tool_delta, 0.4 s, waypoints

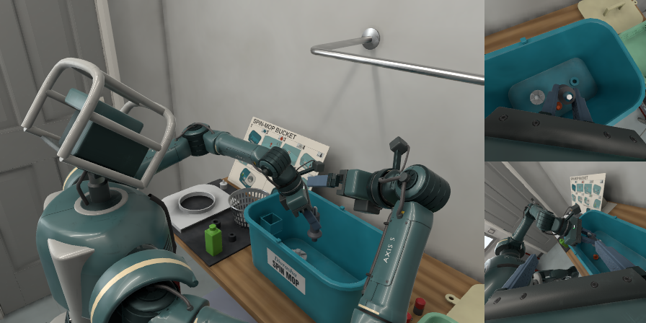R 189 394 656, -41 46 79, 89 39 23, 110. L 185 587 806, 53 85 -2, -4 0 -100, 25. Base. Camera 810, -1 45 89, 100 2 0

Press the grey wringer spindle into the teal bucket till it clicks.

R500500500500500500500 L512551597493495511476
